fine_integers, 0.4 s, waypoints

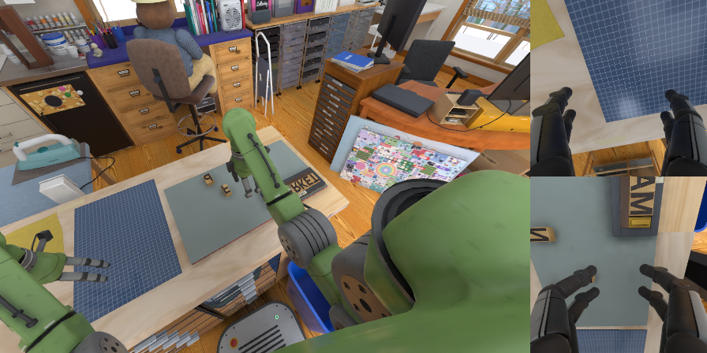R 497 -153 140, 0 -1 -100, -99 -10 0, 60, tips 18 -38 147, 18 38 147, -18 38 147, -18 -38 147. L 435 386 96, 2 1 -100, -18 -98 -1, 126, tips 18 74 147, 18 -74 147, -18 -74 147, -18 74 147. Base. Head -26 51. Camera 99 -32 697, 56 -27 -78, -44 -90 0
49667,-15282,13998,23333,-21022,113,5989,1834,-3805,14702,1842,3784,14663,-1842,3772,14681,-1842,-3797,14667,43453,38564,9589,-31203,2804,-269,12610,1842,7400,14657,1842,-7408,14653,-1842,-7408,14653,-1842,7408,14654,0,0,0,-4513,8963

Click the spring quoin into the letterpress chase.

49831,-15365,13888,23329,-21027,55,6033,1834,-3829,14704,1842,3820,14666,-1842,3845,14672,-1842,-3832,14670,43607,38520,9524,-31194,2804,-240,12610,1842,7401,14657,1842,-7408,14653,-1842,-7408,14653,-1842,7408,14653,0,-1,-3,-4505,8962
